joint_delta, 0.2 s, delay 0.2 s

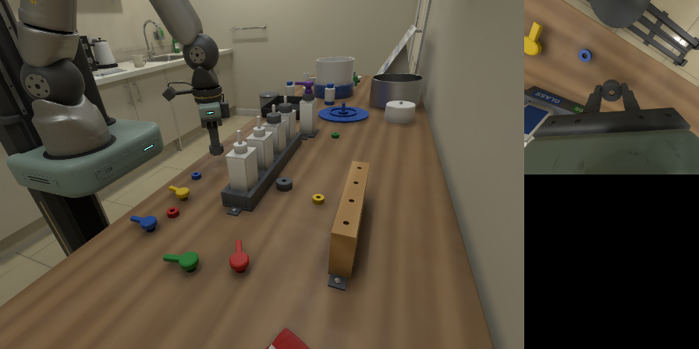R joints -22 19 -1 136 1 25 -12, 362 127 56, 0 0 -100, -54 84 0, 35. Torso joints 492. Base. Camera 730 -422 330, -35 80 -49, 93 37 -7

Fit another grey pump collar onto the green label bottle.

R617445583383466674114495 B500500500
